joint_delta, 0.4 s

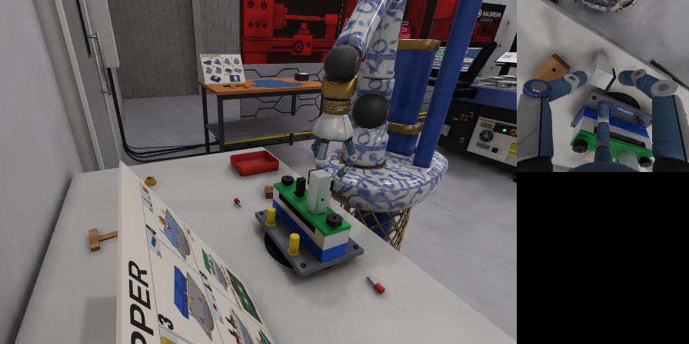R joints -19 0 -7 131 0 49 -61, 359 65 101, 0 1 -100, 30 95 1, 47, tips 0 -31 147, 27 16 147, -27 16 147. Torso joints 488. Base. Camera 899 411 394, -60 -67 -44, -75 66 2

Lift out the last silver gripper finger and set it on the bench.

R494504514358498637649501t500500500i500500500m501500500 B500500500
